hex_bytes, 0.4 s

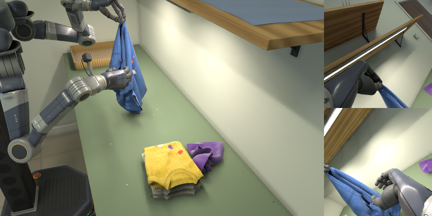R -168 469 976, -2 19 98, 100 0 2, 29, tips 15 24 124, 21 69 125, 4 68 125, -13 69 122, -28 71 109. L -165 301 1104, 69 71 -14, -69 71 15, 0, tips 14 -40 125, 18 -49 125, 4 -48 126, -13 -47 122, -28 -49 109. Base. Camera 1563, 1 56 83, 100 -1 0

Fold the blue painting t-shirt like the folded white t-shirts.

81380793B6F5751841CD980285E7E78007CA7F38007DA7F48007ED8007FF7DA8007F67FF80280F737734FFF800800800800800800800800800800800800800800800800800800
